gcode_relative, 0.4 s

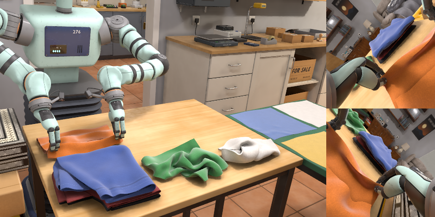R 590 -141 838, 8 0 -100, 100 6 8, 2, tips 14 36 102, 17 50 105, 4 50 104. L 599 59 839, 8 0 -100, -100 5 -8, 1, tips 13 -35 102, 18 -49 105, 4 -48 104. Base. Camera 1452 -301 1311, -79 49 -37, 51 86 6

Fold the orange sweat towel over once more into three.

T1 G91 G1 X-13.4 Y-0.4 Z17.4 A0.1 B-5.1 C0.0 S0.3
T2 G91 G1 X-13.7 Y0.0 Z17.7 A-0.4 B-5.0 C-0.1 S0.0
T2 M100 (index) -0.4 1.0 0.1
